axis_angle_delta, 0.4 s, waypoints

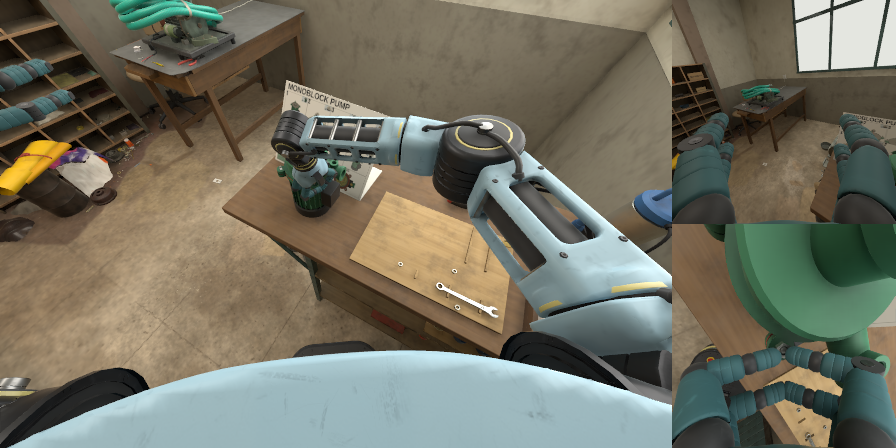R 554 13 195, 26 -16 -95, 53 -80 28, 3, tips 19 -10 107, 19 9 110, -19 5 107, -19 -4 106. L 477 426 527, 100 4 -7, 3 -99 -14, 112, tips 19 66 131, 19 -66 131, -19 -66 131, -19 66 131. Base. Camera 122 -4 675, 53 -4 -84, -8 -100 0

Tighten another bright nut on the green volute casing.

right position: -0.3 1.6 -0.4; rotation: 0.26 -0.16 -0.95 49.4; gripper: 0.0; thumb: 0.0 1.4 -1.0; index: 0.0 -2.2 -2.4; middle: 0.0 -1.8 -1.9; ring: 0.0 1.7 -1.8
left position: 0.0 0.0 0.0; index: 0.0 0.0 0.0; middle: 0.0 0.0 0.0
base: 0.0 0.0 0.0
